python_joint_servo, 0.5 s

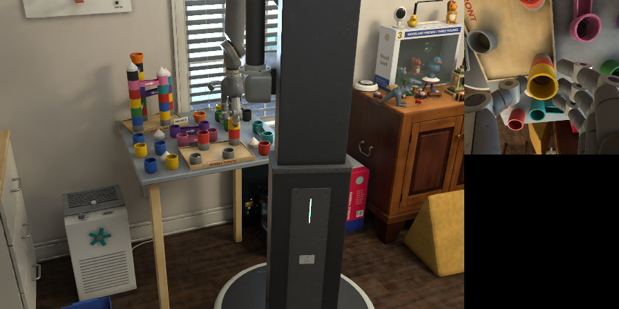R joints -30 50 -2 119 6 12 8, 445 204 843, 1 0 -100, 99 15 1, 42, tips 0 -33 176, 30 29 178, 0 33 178, -30 29 178. Torso joints 893. Base. Camera -1356 247 1526, 91 -2 -42, -2 -100 -1
arm.servo_j([-0.524, 0.868, -0.039, 2.083, 0.098, 0.216, 0.145])
arm.gripper.move(0.042)
arm.move_thumb(0.000, -0.033, 0.176)
arm.move_index(0.030, 0.029, 0.178)
arm.move_middle(0.000, 0.033, 0.178)
arm.move_ring(-0.030, 0.029, 0.178)
torso.move(0.893)
base.move(0.000, 0.000, 0.000)

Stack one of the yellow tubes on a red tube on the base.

arm.servo_j([-0.523, 0.869, -0.039, 2.083, 0.098, 0.215, 0.145])
arm.gripper.move(0.046)
arm.move_thumb(0.000, -0.035, 0.176)
arm.move_index(0.030, 0.032, 0.178)
arm.move_middle(0.000, 0.035, 0.178)
arm.move_ring(-0.030, 0.032, 0.178)
